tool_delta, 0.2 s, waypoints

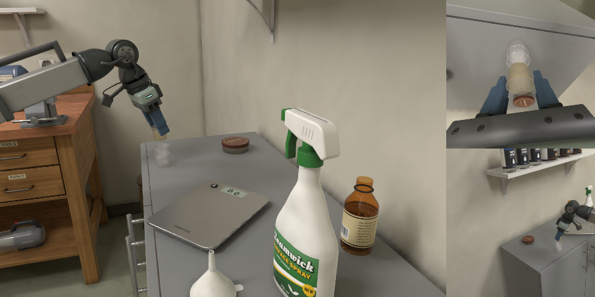R -183 260 888, 30 93 20, -55 0 83, 43. Camera 373, -1 34 94, 100 2 0

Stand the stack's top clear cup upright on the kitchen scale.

R502482499501500503498
